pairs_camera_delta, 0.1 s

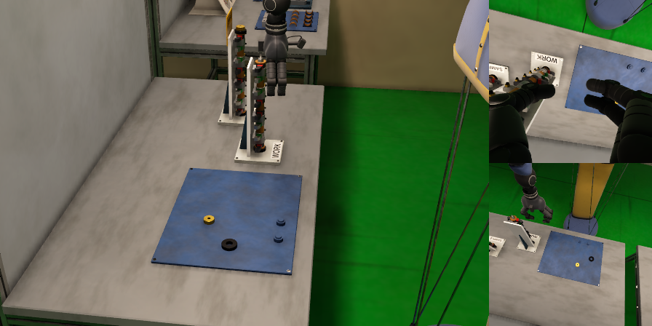R 89 -216 1838, 1 86 51, 2 51 -86, 49, tips 0 -37 159, 15 34 161, -15 35 161. Base. Camera 1022, 0 -86 -51

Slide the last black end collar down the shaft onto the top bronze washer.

position x=-10 y=+44 z=-29 rotation rx=-0.5 ry=-0.1 rz=+0.2 grip=+1 thumb thumb_x=+0 thumb_y=+0 thumb_z=+0 index index_x=+0 index_y=+0 index_z=+0 middle middle_x=+0 middle_y=+0 middle_z=+0 | base forward=+0 left=+0 turn_left=+0.0
